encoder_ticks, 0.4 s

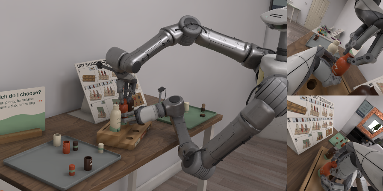R joints 113 14 -111 67 117 -101 164, 676 -22 1000, 1 0 -100, -20 -98 0, 19, tips 16 33 134, 26 69 135, 7 67 135, -11 47 60. L joints 35 -2 -52 88 -47 -99 152, 672 -19 927, 91 -17 -38, -19 -98 0, 38, tips 14 -22 134, 26 -76 135, 7 -76 135, -11 -46 60. Torso joints 679. Base. Camera 214 1503 1497, 23 -93 -28, -96 -26 7
3335,2211,790,2813,3382,901,3914,19,16,33,134,26,69,135,7,67,135,-11,47,60,2451,2029,1459,3044,1518,918,3775,38,14,-22,134,26,-76,135,7,-76,135,-11,-46,60,679,0,0,2048

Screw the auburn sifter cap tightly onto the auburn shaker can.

3352,2201,757,2807,3410,920,3901,21,16,33,133,27,71,135,7,68,134,-11,46,60,2451,2029,1460,3044,1519,918,3776,22,20,-66,117,23,-53,128,6,-55,127,-11,-47,61,679,0,0,2048
